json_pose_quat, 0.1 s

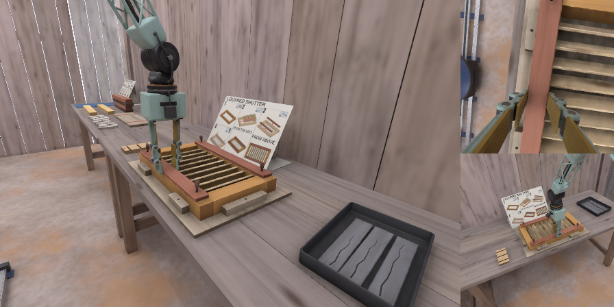R 810 135 75, -1 0 -100, 100 0 -1, 43. Camera 526 -575 388, 58 74 -34, 79 -61 3
{"arm": {"position": [0.810, 0.135, 0.075], "rotation": [0.002, -0.707, -0.707, 0.001], "gripper": 0.043}}

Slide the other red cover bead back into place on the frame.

{"arm": {"position": [0.813, 0.135, 0.075], "rotation": [0.001, -0.708, -0.707, 0.001], "gripper": 0.034}}
